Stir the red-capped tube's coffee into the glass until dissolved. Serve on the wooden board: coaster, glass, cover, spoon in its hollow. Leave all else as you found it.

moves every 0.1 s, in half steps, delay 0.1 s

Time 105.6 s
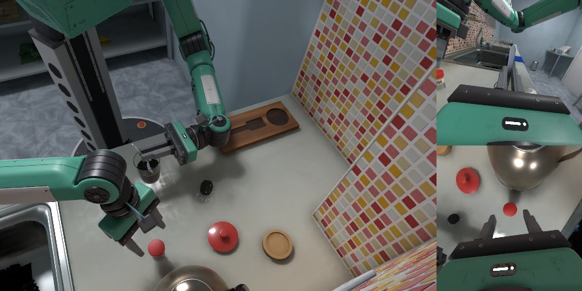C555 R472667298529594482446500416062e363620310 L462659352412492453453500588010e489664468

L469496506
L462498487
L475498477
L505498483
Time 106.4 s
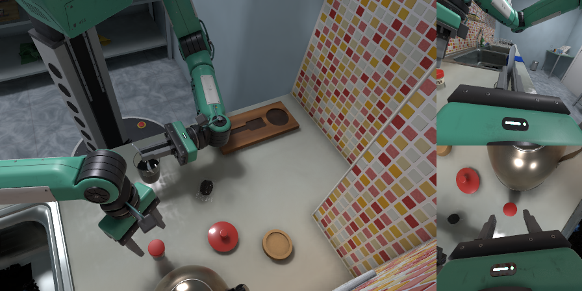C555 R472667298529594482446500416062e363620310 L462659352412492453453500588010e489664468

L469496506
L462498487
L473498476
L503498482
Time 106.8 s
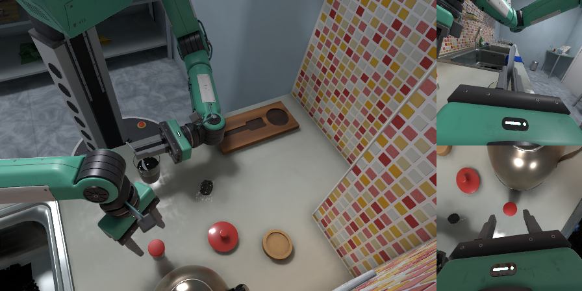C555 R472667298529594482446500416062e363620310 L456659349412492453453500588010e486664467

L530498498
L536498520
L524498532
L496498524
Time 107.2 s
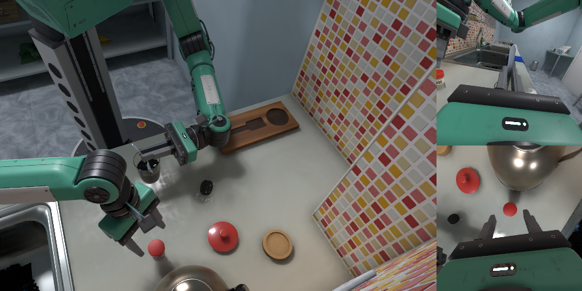C555 R472667298529594482446500416062e363620310 L462659352412492453453500588010e489664468

L469496506
L464498486
L475498477
L503498482
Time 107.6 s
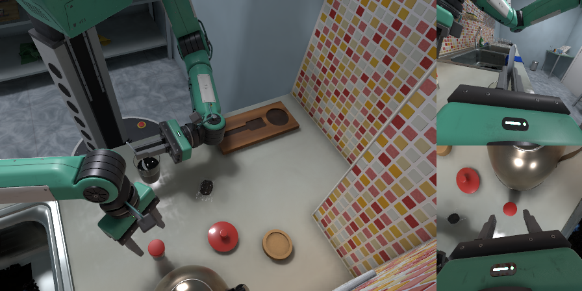C555 R472667298529594482446500416062e363620310 L456659349412492453453500588010e487664467

L529500500
L534498518
L525498530
L496498524
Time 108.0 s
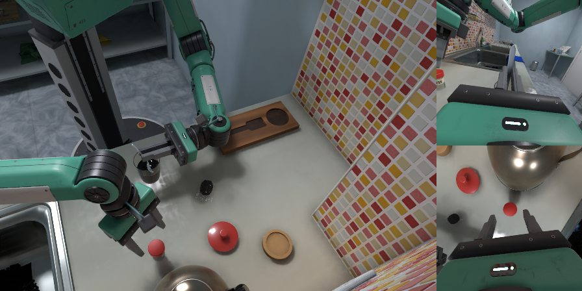C555 R472667298529594482446500416062e363620310 L462659351412492453453500588010e489663468

L469496508
L464498488
L475498477
L503498482
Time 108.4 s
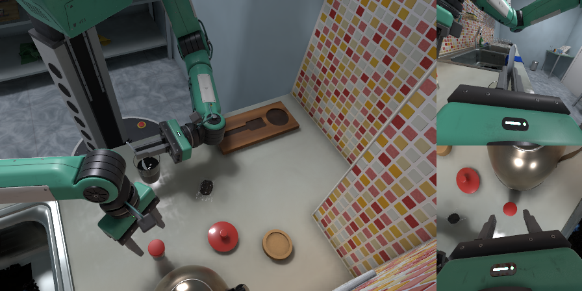C555 R472667298529594482446500416062e363620310 L456659349412492453453500588010e487664467

L528498497
L534498518
L525498530
L497498524
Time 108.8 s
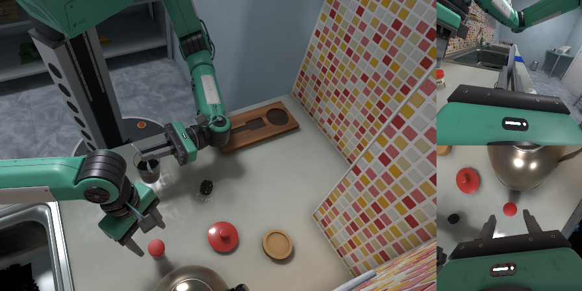C555 R472667298529594482446500416062e363620310 L462659351412492453453500588010e489663468

L471496508
L464498488
L473498476
L501498482
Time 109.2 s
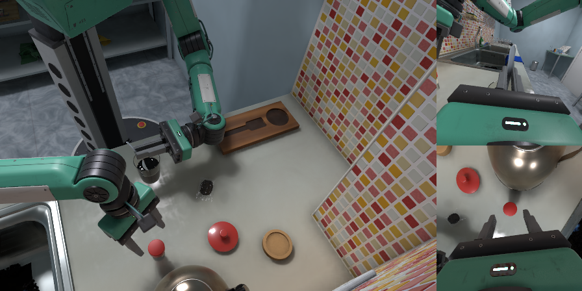C555 R472667298529594482446500416062e363620310 L456659349412492453453500588010e487664467

L528500497
L536498518e511498505
L527498530
L496498524
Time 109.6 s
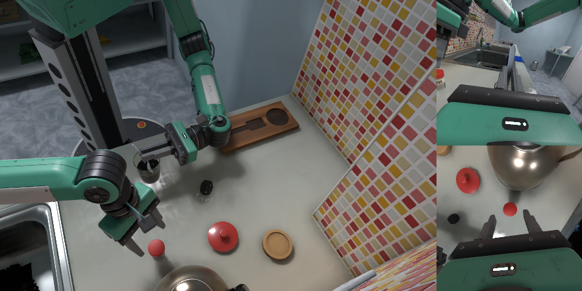C555 R472667298529594482446500416062e363620310 L462659351412492453453500588010e489664468

L469496508
L462498487
L473496476
L503498482
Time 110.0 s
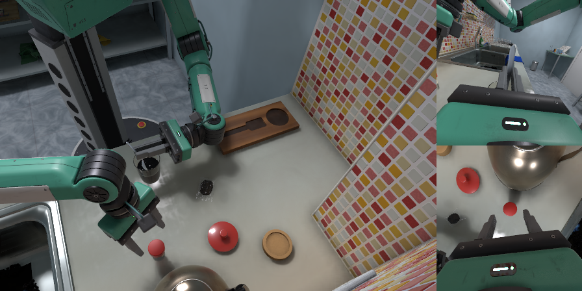C555 R472667298529594482446500416062e363620310 L456659349412492453453500588010e486664467

L530500498
L536498518
L525496530
L496498524
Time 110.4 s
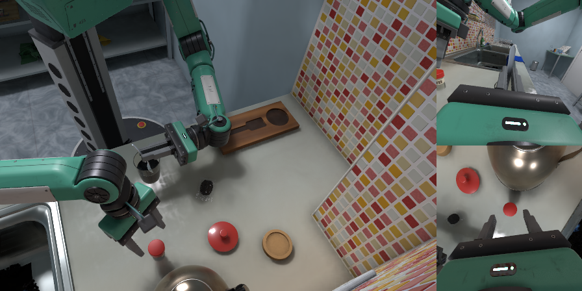C555 R472667298529594482446500416062e363620310 L462659351412492453453500588010e489664468

L469498508
L462498487
L473496476
L505498483
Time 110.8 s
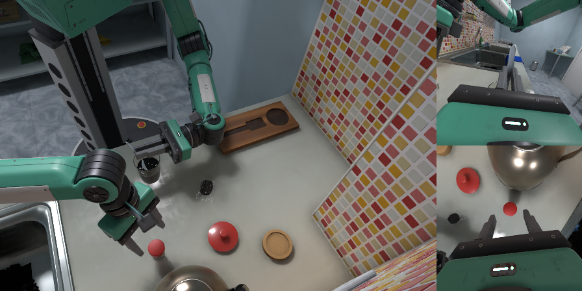C555 R472667298529594482446500416062e363620310 L456659349412492453453500588010e486664467

L530500498
L536498518
L525496530
L496498524
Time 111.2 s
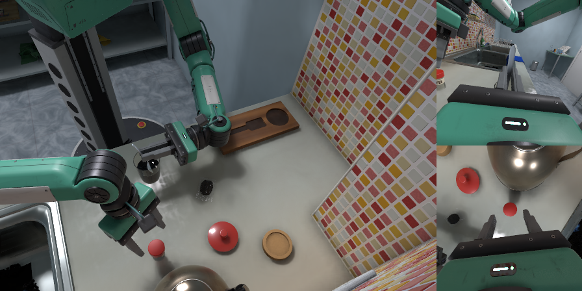C555 R472667298529594482446500416062e363620310 L462659351412492453453500588010e489664468

L469498508
L464498488
L473496476
L503498482
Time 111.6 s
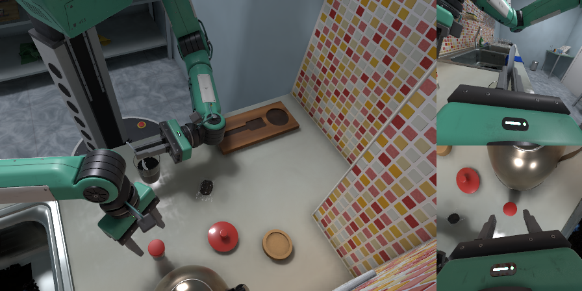C555 R472667298529594482446500416062e363620310 L456659349412492453453500588010e487664467

L530500498
L536498518
L525498530
L496498524
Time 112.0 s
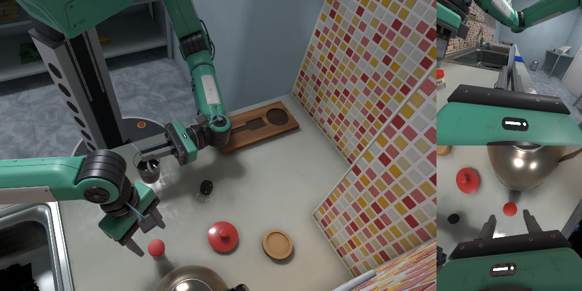C555 R472667298529594482446500416062e363620310 L462659351412492453453500588010e489664468

L469496508
L464498488
L473498476
L503498482
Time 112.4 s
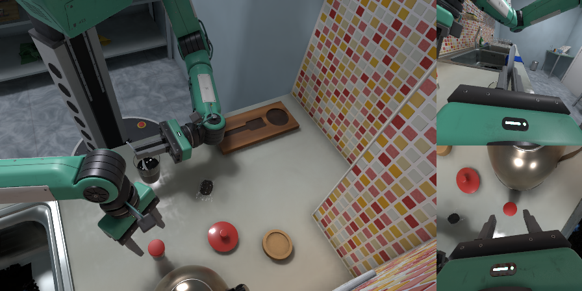C555 R472667298529594482446500416062e363620310 L456659349412492453453500588010e487664467

L528498497
L527498514
L513498522
L501498517e496506507
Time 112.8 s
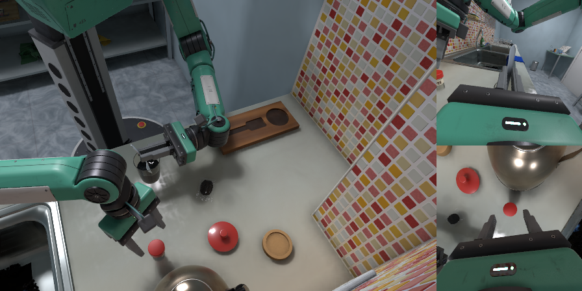C555 R472667298529594482446500416062e363620310 L460659351412492453453500588010e489664468

hold
hold
hold
hold
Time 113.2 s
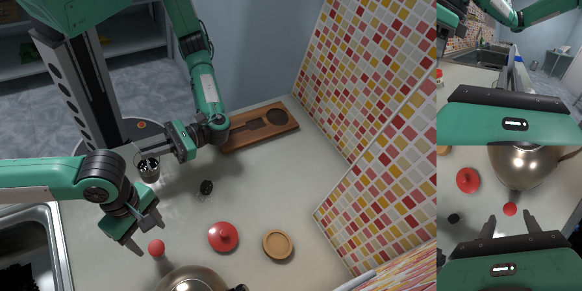C555 R472667298529594482446500416062e363620310 L460659351412492453453500588010e488664468

hold
hold
hold
hold
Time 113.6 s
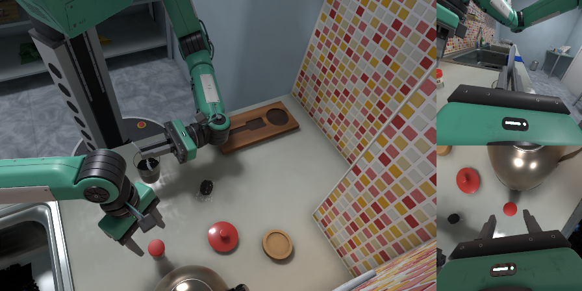C555 R472667298529594482446500416062e363620310 L460659351412492453453500588010e488664468

hold
hold
hold
hold
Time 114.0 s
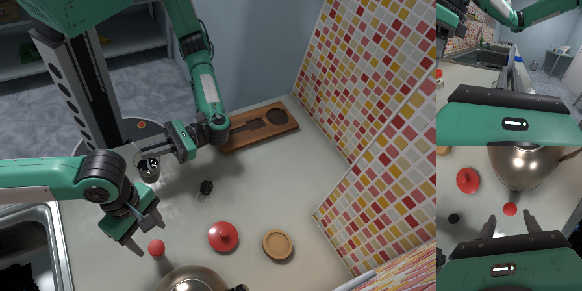C555 R472667298529594482446500416062e363620310 L460659351412492453453500588010e488664468

hold
hold
hold
hold
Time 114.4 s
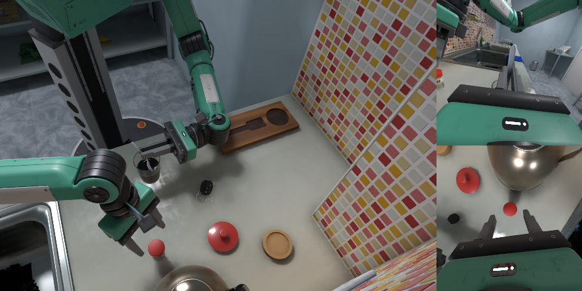C555 R472667298529594482446500416062e363620310 L460659351412492453453500588010e488664468

hold
hold
hold
hold
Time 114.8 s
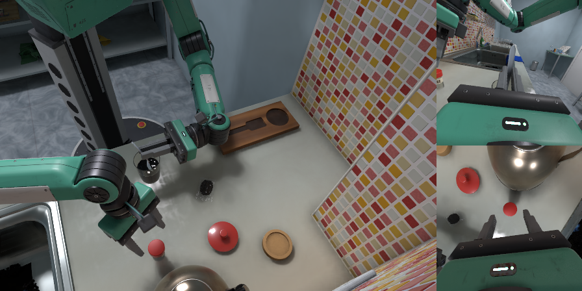C555 R472667298529594482446500416062e363620310 L460659351412492453453500588010e488664468

hold
hold
hold
hold
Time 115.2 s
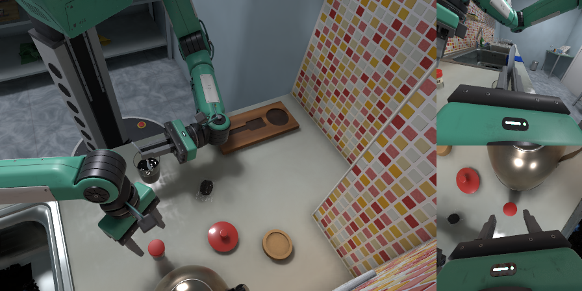C555 R472667298529594482446500416062e363620310 L460659351412492453453500588010e488664468

hold
hold
hold
hold
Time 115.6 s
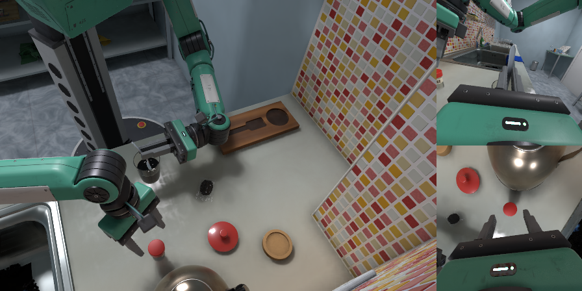C555 R472667298529594482446500416062e363620310 L460659351412492453453500588010e488664468

hold
hold
hold
hold
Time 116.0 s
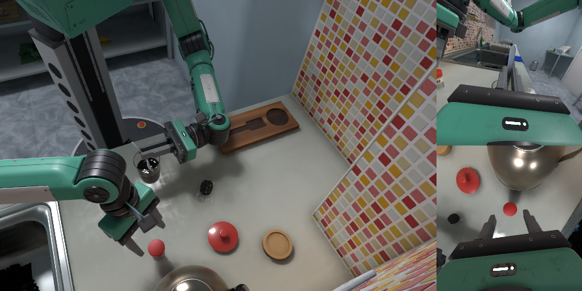C555 R472667298529594482446500416062e363620310 L460659351412492453453500588010e488664468

hold
hold
hold
hold
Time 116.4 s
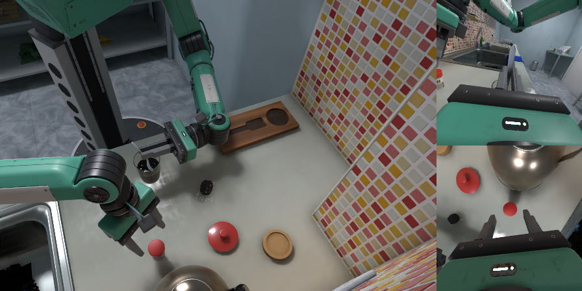C555 R472667298529594482446500416062e363620310 L460659351412492453453500588010e488664468

hold
hold
hold
hold
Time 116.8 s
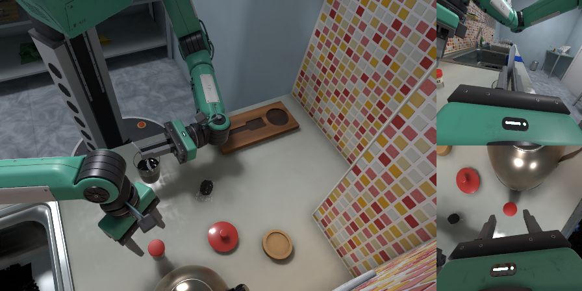C555 R472667298529594482446500416062e363620310 L460659351412492453453500588010e488664468

hold
hold
hold
hold
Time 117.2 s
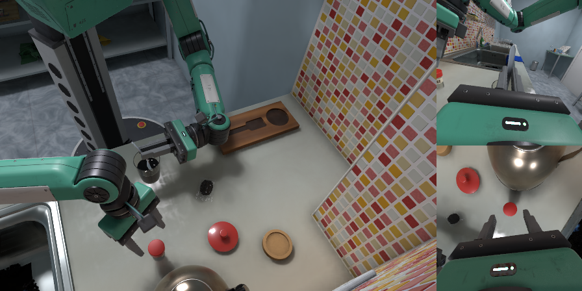C555 R472667298529594482446500416062e363620310 L460659351412492453453500588010e488664468

hold
hold
hold
hold
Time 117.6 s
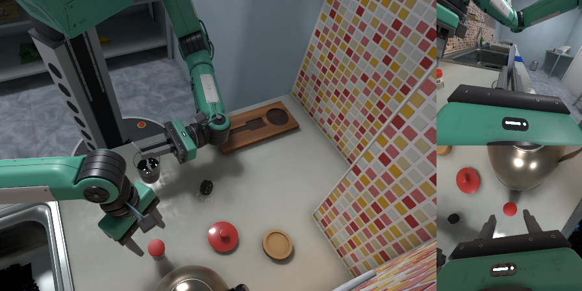C555 R472667298529594482446500416062e363620310 L460659351412492453453500588010e488664468

hold
hold
hold
hold
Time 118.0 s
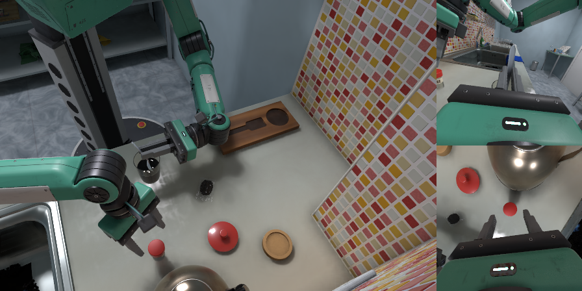C555 R472667298529594482446500416062e363620310 L460659351412492453453500588010e488664468

hold
hold
hold
hold
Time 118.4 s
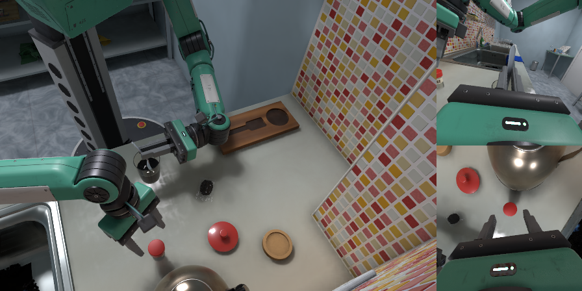C555 R472667298529594482446500416062e363620310 L460659351412492453453500588010e488664468

hold
hold
hold
hold
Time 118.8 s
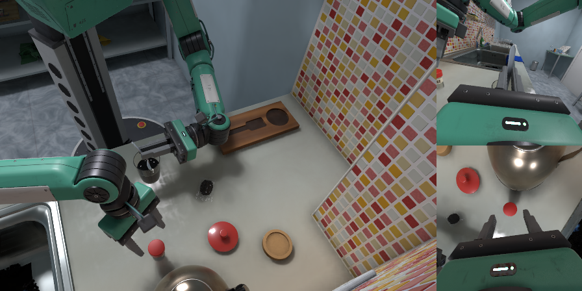C555 R472667298529594482446500416062e363620310 L460659351412492453453500588010e488664468

hold
hold
hold
hold
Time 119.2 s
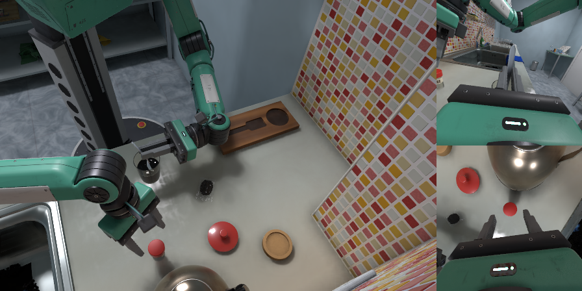C555 R472667298529594482446500416062e363620310 L460659351412492453453500588010e488664468

hold
hold
hold
hold
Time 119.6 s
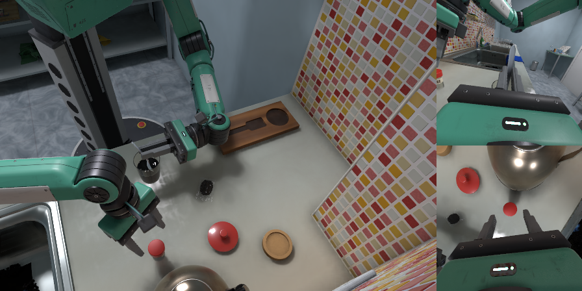C555 R472667298529594482446500416062e363620310 L460659351412492453453500588010e488664468

hold
hold
hold
hold
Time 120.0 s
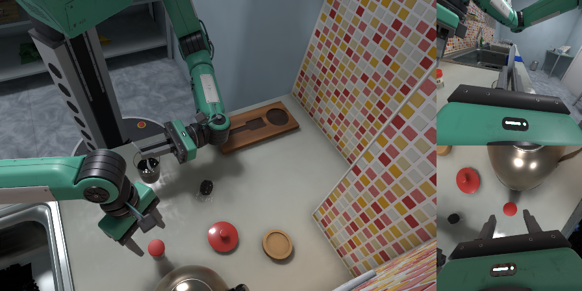C555 R472667298529594482446500416062e363620310 L460659351412492453453500588010e488664468

hold
hold
hold
R510496507498500499538 L501478504
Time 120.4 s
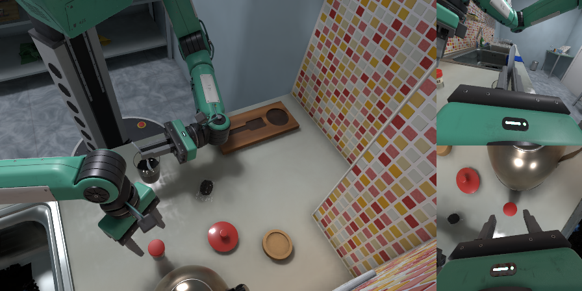C555 R472667298529594482446500416062e363620310 L460659351412492453453500588010e488664468

R523498513 L501456504
R540498519 L501436502
R552496523 L499424502
R561498525499500498500 L499414504
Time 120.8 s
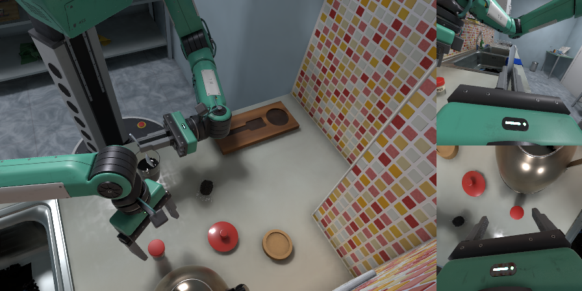C555 R480667301529594481446500416100e371623310 L460647351412492453453500588010e491662468

R569498528 L501416511
R571498528 L504434537
R575496527499500498500 L508456567
R574496525e576520519 L510486592
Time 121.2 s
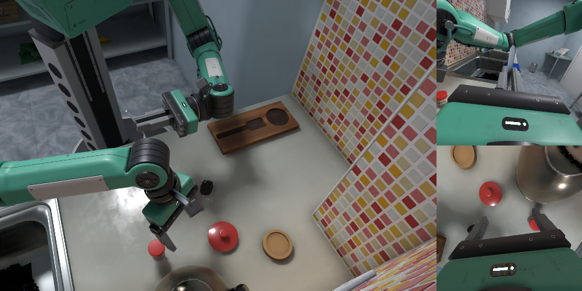C555 R495667307530593481446500416100e387628312 L461633358412493453453500588010e496662473

R575496521497500497500 L511504603
R577498515 L510512607
R576498509499500498500 L510514605e493518593
R578498505499500498500 L510514605
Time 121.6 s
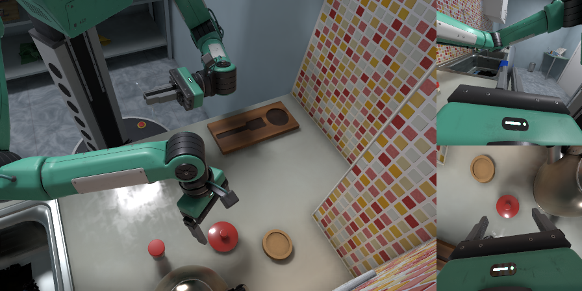C555 R512667309531593480446500416100e403630317 L464635380412493453453500588010e497666494

R579498501 L512514605
R577498499499500498500 L512514605
R576498496e575492529 L510516605
R574498494497500497500e574490533 L510514605
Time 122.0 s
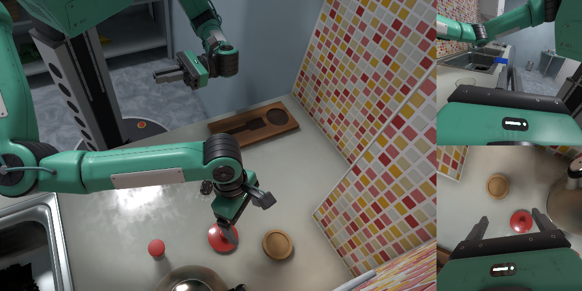C555 R529668309532592479446500416100e419628322 L466638403412493453453500588010e495667516

R571500493e570486532 L511514603
R556512493499500498500 L509514596
R540522492 L507512585
R523524492 L507508566
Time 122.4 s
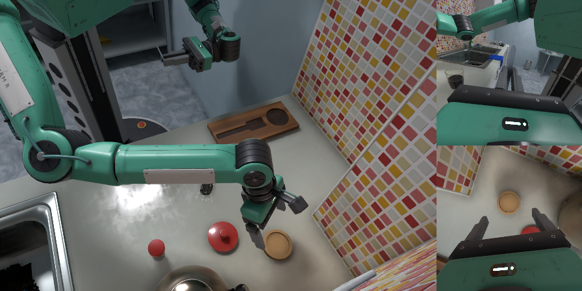C555 R542670307533592478446500416100e431625328 L468641423412493453453500588010e492663537

R510518494 L503506542
R501510498 L500502521
hold
hold
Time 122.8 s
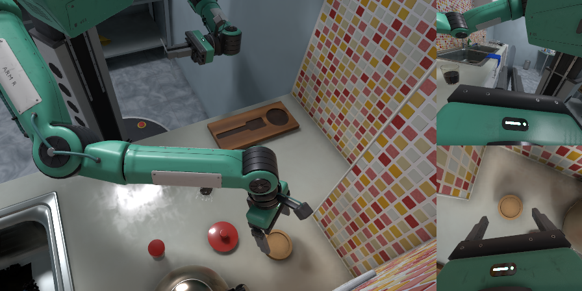C555 R544673306534592478446500416100e432626329 L469642429412492453453500588010e491661543

hold
hold
hold
hold
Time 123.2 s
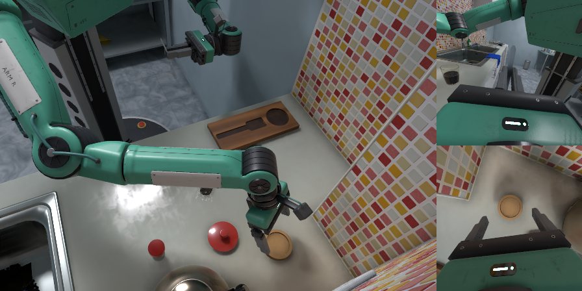C555 R544673306534592478446500416100e432626329 L469642429412492453453500588010e491661543

hold
hold
L496500499
R496498499 L494500498
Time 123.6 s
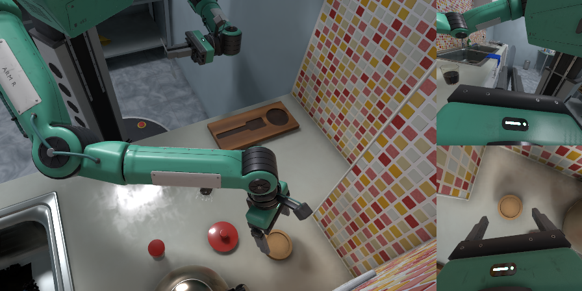C555 R544673306534592478446500416100e432626329 L469642429412492454453500588010e491661542

hold
hold
hold
hold
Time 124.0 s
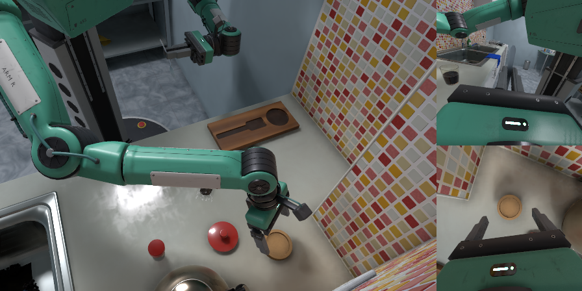C555 R543673306534592478446500416100e432626329 L469642429412492454453500588010e491661542

hold
hold
hold
hold
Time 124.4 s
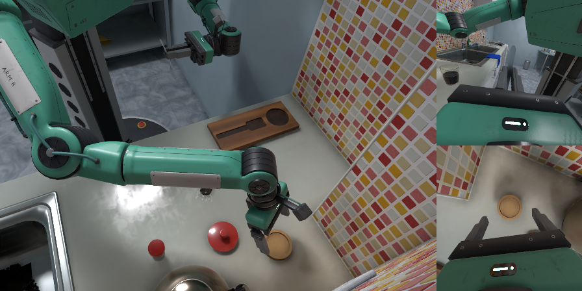C555 R543673306534592478446500416100e432626329 L469642429412492453453500588010e491661542

hold
hold
hold
hold
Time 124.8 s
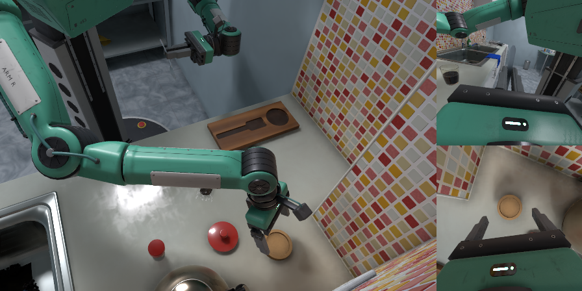C555 R543673306534592478446500416100e432626329 L469642429412492453453500588010e491661542

hold
hold
hold
hold
